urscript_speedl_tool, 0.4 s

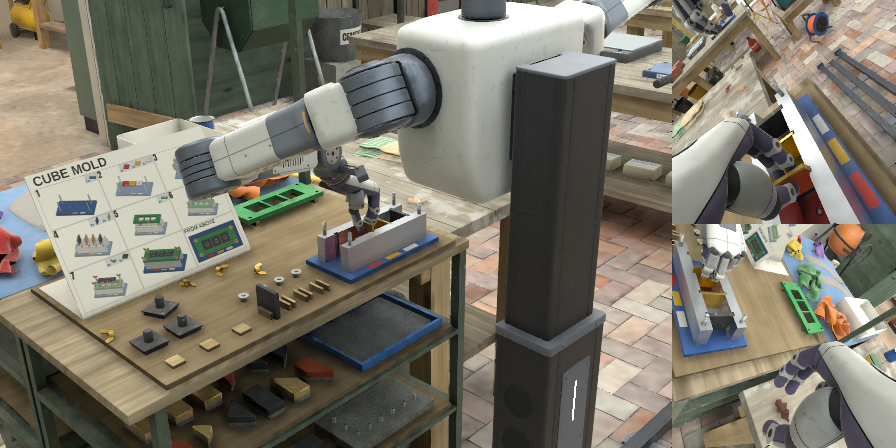R 276 660 1899, 0 100 0, -99 0 11, 36, tips 15 21 124, 24 72 125, 6 73 125, -10 40 66, -21 39 60. L 30 771 1698, 1 100 2, -73 2 -69, 2, tips 15 -37 124, 24 -54 125, 6 -54 125, -10 -42 56, -22 -42 51. Base. Camera 861, -2 41 91, 100 4 0

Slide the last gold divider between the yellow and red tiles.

speedl(in_tool([0.000, 0.000, 0.000, 0.00, 0.00, 0.00]), a=5) # right
rq_move(160) # right
set_thumb([0.000, 0.000, 0.000]) # right
set_index([0.000, 0.000, 0.000]) # right
set_middle([0.000, 0.000, 0.000]) # right
set_ring([0.000, 0.000, 0.000]) # right
set_little([0.000, 0.000, 0.000]) # right
speedl(in_tool([0.001, 0.000, 0.024, 0.00, 0.00, 0.00]), a=5) # left
rq_move(255) # left
set_thumb([0.000, 0.000, 0.000]) # left
set_index([0.000, 0.000, 0.000]) # left
set_middle([0.000, 0.000, 0.000]) # left
set_ring([0.000, 0.000, 0.000]) # left
set_little([0.000, 0.000, 0.000]) # left
set_base([0.000, 0.000, 0.000])
